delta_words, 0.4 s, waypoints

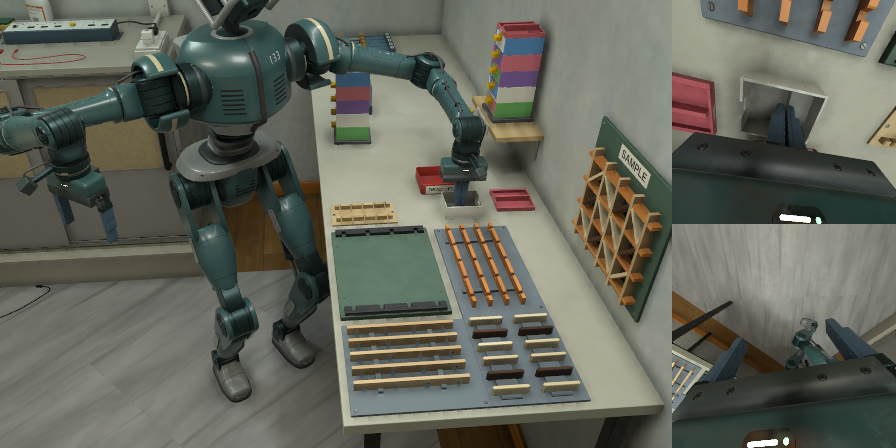R -482 714 984, 1 100 0, -86 1 50, 110. L 313 928 1377, 0 100 0, -100 0 -5, 2. Base. Camera 960, -1 59 81, 100 1 0

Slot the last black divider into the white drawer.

L right 0 tipaway 0 open 12 B500500500
